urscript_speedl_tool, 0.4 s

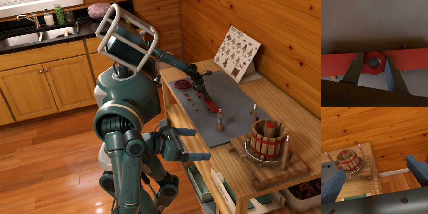R 58 608 685, 92 32 24, 25 0 -97, 110. L 192 983 1549, 42 91 -1, -3 0 -100, 39. Base. Camera 1047, -6 55 83, 99 10 0

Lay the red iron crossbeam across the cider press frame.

speedl(in_tool([0.000, 0.000, 0.000, 0.00, 0.00, 0.00]), a=5) # right
rq_move(0) # right
speedl(in_tool([0.141, 0.167, -0.093, 0.00, 0.00, 0.00]), a=5) # left
rq_move(188) # left
set_base([0.000, 0.000, 0.000])
